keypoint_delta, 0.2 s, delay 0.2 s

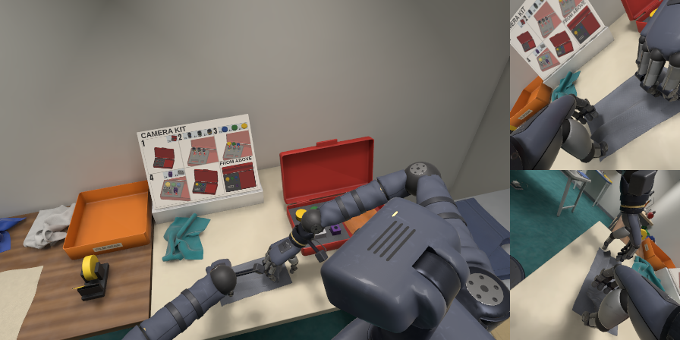R 25 936 589, 0 100 0, -96 0 -27, 50, tips 15 15 125, 21 79 125, 4 80 125, -13 80 122, -28 82 109. L -147 932 556, 0 100 0, 27 0 -96, 48, tips 15 -15 124, 21 -78 125, 4 -79 125, -13 -79 122, -28 -81 109. Base. Camera 977, -4 64 76, 100 7 0

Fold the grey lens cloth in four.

R471470507496499499505499500t500500500i500499500m500499500r500499500l500500500 L479459506498500504504500497t500499500i500500500m500501500r500501500l500501500 B500500500
